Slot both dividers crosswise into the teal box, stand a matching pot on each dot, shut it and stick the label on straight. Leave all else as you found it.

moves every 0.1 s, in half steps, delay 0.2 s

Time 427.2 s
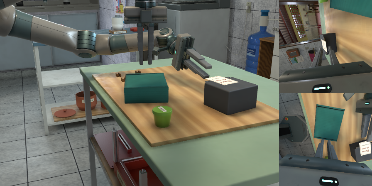C519 R502561496499600500600501501015e480479415 L554571506545529416486596526026e440557579

Re510482507 Le501472478
Re510480507 Le503470476
Re510480507 Le503468476
Re510480507 Le502468474
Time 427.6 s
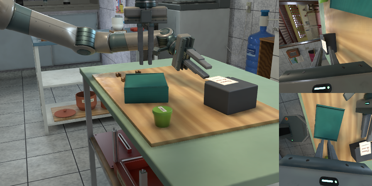C519 R502561496499600500600501501015e481475415 L554571506545529416486596526026e439553577

Re508482508 Le504470474
Re508484508 Le505472476
Re506488506 L498496498e505474478
R500496498e506490506 Le505476480
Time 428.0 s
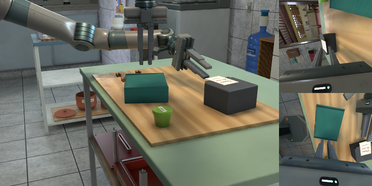C519 R502561496499600500600501501015e483471416 L554571506545529416486596526026e439548574

R498496498
hold
hold
hold
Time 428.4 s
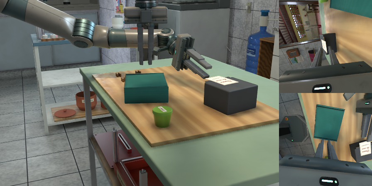C519 R502561496499600500600501501015e484468417 L554571506545529416486596526026e439545572

R502496498500488498500 L502496494
R508494498500470498500 L503498488
R516494499500440498500 L511502475
R526492498500412500500 L514506467
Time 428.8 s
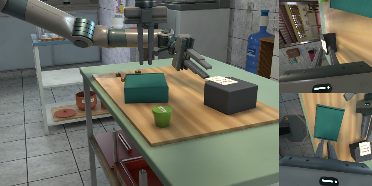C519 R502561496500600500600500504015e484468417 L554571506545529416486596526026e439545572

R532492498500388500500 L518508463
R534492498500374500500e506528504 L518508461
R536490498500366500500e506528508 L514506469
R536490500500366500500e504524508 L509502475
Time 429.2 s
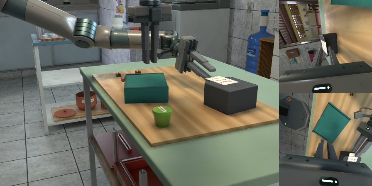C519 R506560496500600500586500550015e484471416 L557573501545529416486596526026e441544567

R532492498500376500500
R528492498502392500500
R522494499500420500500
R514494499500444500500 L498496498500498498474
